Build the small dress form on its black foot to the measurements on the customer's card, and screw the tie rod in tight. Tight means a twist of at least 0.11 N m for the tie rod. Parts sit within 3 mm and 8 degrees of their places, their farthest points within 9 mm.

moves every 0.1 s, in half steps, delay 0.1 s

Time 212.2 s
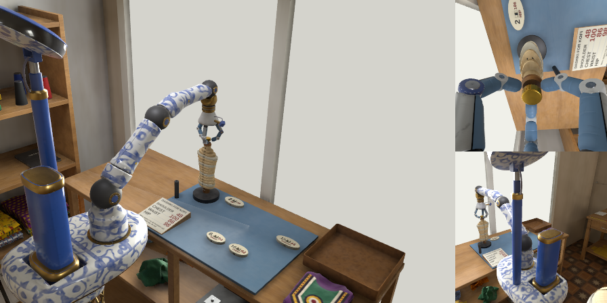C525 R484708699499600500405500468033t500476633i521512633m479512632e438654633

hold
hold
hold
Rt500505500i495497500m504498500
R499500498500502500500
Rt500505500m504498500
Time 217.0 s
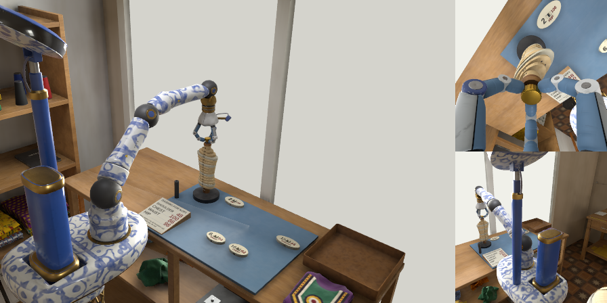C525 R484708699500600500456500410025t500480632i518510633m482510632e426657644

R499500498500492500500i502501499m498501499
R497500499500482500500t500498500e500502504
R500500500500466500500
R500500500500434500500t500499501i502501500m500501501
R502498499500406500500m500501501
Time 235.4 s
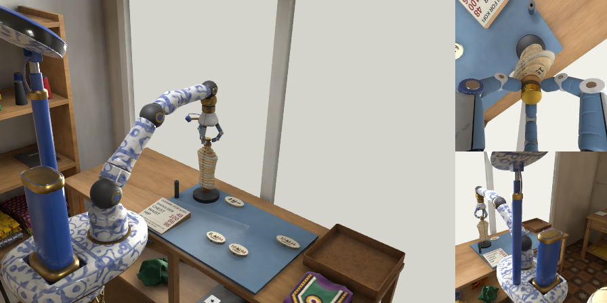C525 R484708699499600500526500597033t500476633i521512632m479512632e433654637

R500500500500390500500
R502500499500390500500
R500500500500390500500
R500498500500392500500
R500498500499390498500
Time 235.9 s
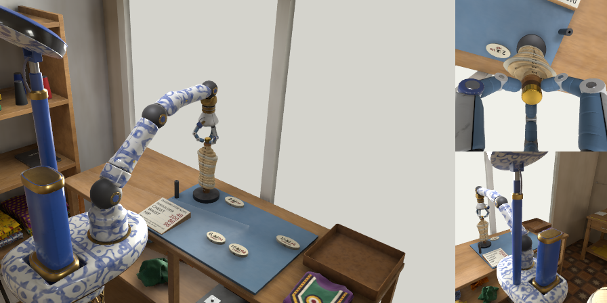C525 R484708699499600500432499573033t500476633i521512632m479512632e435654634

R500500500499390498500
R500500500500390500500
R500500500500394500500
R500500500500412500500
R500500500499436498500
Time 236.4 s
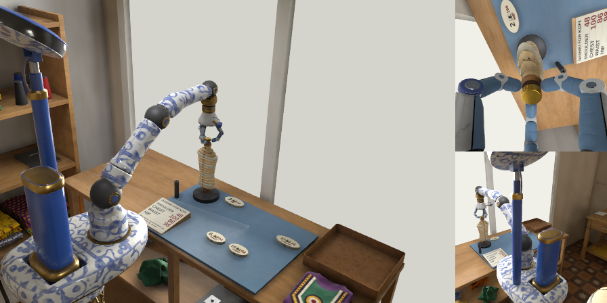C525 R484708699499600500402499482033t500476633i521512632m479512632e438654632

R500500500499466498500
R499500498500488500500
hold
hold
Rt500503500i498499500m502499500
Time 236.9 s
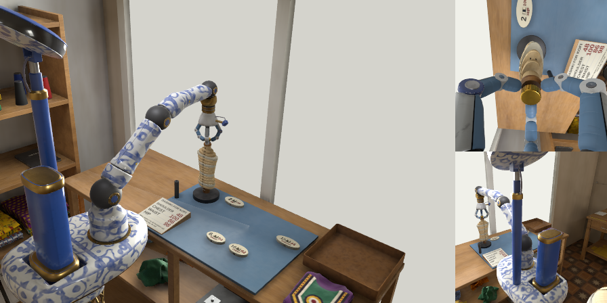C525 R484708699500600500412500453033t500476633i521512632m479512632e439654632

R500498500500502500500t500505500i496498500m504498500
Rt500505500i496498500
R500500500500502500500t500504500i496498500m504498500
R500500500500504500500t500499499i499500499m501499499
R500500500500508500500t500501498i497498498m504497497
R500500500500520500500t500504497i494497496m507496495
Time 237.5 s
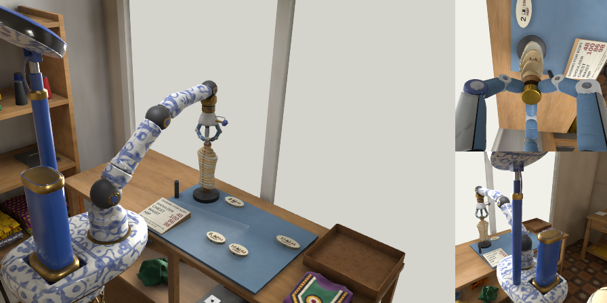C525 R484708699500600500411500455025t500480633i518510633m482511633e439654632

R500500500500536500500t500505497i493496495m507495495
R500500500500566500500t500503498i495498497m505496497
R500498500500592500500
R500498500500606500500i495498497
R502498499500610500500t500504498i494497496m506495496
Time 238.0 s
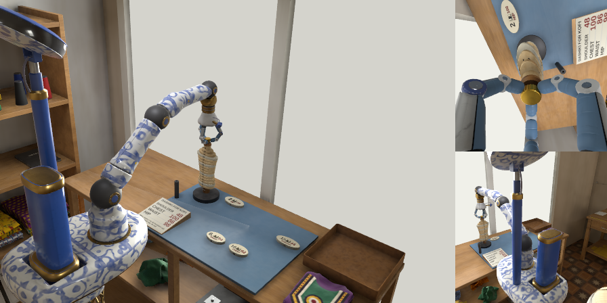C525 R484708699500600500400500500023t500480631i517509631m483510632e438654633

R500498500500610500500i493496496m507495496
R500498500503610501500t500505498i492496496
R500498500503610501500e485500510
R501498497500610500500
R500498500498610501500m507494495
